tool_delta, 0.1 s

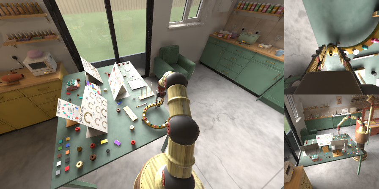R 186 879 725, 0 100 0, -97 0 -24, 43. Base. Camera 950, 0 72 70, 100 0 0

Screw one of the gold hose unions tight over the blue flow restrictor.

R501499500500499488500 B500500500
